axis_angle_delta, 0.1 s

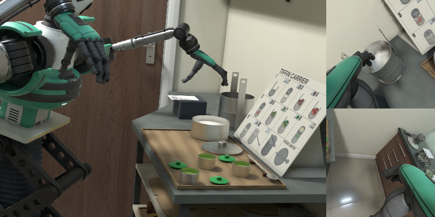R 327 -335 311, -1 0 -100, 98 -18 -1, 96, tips 15 -12 123, 21 106 124, 4 106 125, -13 107 122, -28 104 102. L 432 538 157, 2 -5 -100, -92 -39 0, 96, tips 15 34 109, 20 -127 111, 4 -118 113, -13 -126 107, -31 -124 84. Base. Camera 838 -1458 535, -26 94 -23, 95 29 8

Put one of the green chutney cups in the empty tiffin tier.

right position: 0.0 0.0 0.0; index: 0.0 0.0 0.0; ring: 0.0 0.0 0.0
left position: 0.0 0.0 0.0; gripper: 8.0; thumb: 0.1 -1.9 1.3; index: -0.5 2.1 1.3; middle: 0.2 7.3 -3.3; ring: 0.2 8.2 -2.3; little: 0.8 7.5 0.8
